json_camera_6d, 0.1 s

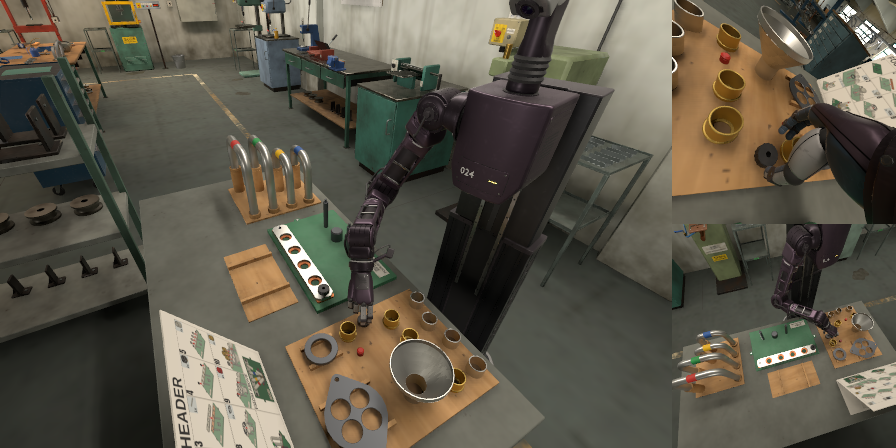R 77 233 836, 0 80 60, -2 60 -80, 48, tips 12 9 104, 20 69 105, 5 70 105, -8 34 55, -18 33 50. Base. Camera 741, 1 -80 -60
{"arm": {"position": [0.077, 0.233, 0.836], "rotation": [1.000, 0.015, -0.014, -0.020, 0.601, -0.799], "gripper": 0.048, "thumb": [0.012, 0.009, 0.104], "index": [0.020, 0.069, 0.105], "middle": [0.005, 0.070, 0.105], "ring": [-0.008, 0.034, 0.055], "little": [-0.018, 0.033, 0.050]}, "base": [0.000, 0.000, 0.000]}

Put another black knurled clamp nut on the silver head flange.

{"arm": {"position": [0.076, 0.249, 0.850], "rotation": [1.000, 0.015, -0.016, -0.022, 0.601, -0.799], "gripper": 0.041, "thumb": [0.012, 0.015, 0.104], "index": [0.020, 0.064, 0.105], "middle": [0.005, 0.065, 0.105], "ring": [-0.008, 0.034, 0.055], "little": [-0.018, 0.033, 0.050]}, "base": [0.000, 0.000, -0.001]}
